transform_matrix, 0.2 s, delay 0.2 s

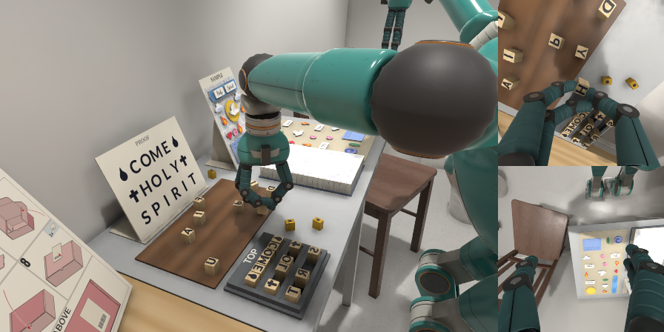R 327 -216 1043, 0 0 -100, 0 100 0, 126, tips 0 -75 146, 12 74 147, -12 74 147. L 445 353 851, 2 0 -100, -84 -54 -2, 0, tips 0 15 146, 12 -14 147, -12 10 131. Base. Camera 195 842 1223, 43 -77 -47, -88 -47 -4
right matrix: -1.000 0.000 0.001 0.327 0.000 1.000 -0.001 -0.216 -0.001 -0.001 -1.000 1.043; gripper: 0.126; thumb: 0.000 -0.075 0.146; index: 0.012 0.074 0.147; middle: -0.012 0.074 0.147
left matrix: 0.543 -0.840 0.021 0.445 -0.840 -0.543 0.004 0.353 0.008 -0.020 -1.000 0.851; gripper: 0.000; thumb: 0.000 0.015 0.146; index: 0.012 -0.014 0.147; middle: -0.012 0.010 0.131
base: 0.000 0.000 0.000

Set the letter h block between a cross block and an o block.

right matrix: -1.000 0.000 0.001 0.328 0.000 1.000 -0.002 -0.216 -0.001 -0.002 -1.000 1.043
left matrix: 0.442 -0.897 0.028 0.379 -0.897 -0.442 0.010 0.407 0.003 -0.029 -1.000 0.847; thumb: 0.000 0.006 0.143; index: 0.012 -0.006 0.145; middle: -0.012 0.011 0.130
